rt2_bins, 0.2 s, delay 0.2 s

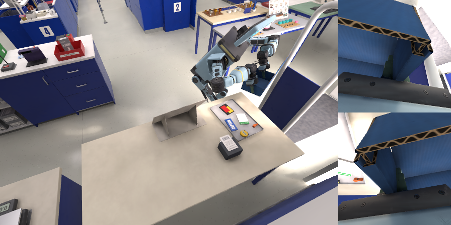R 441 -309 129, 43 -6 -90, 12 99 -1, 9. L 472 -56 129, 43 -6 -90, 13 99 -1, 9. Base. Camera 455 -1521 1065, -40 51 -76, 82 57 -5

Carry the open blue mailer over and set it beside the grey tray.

0 130 112 106 127 128 112 240 146 108 107 128 126 112 240 128 128 128
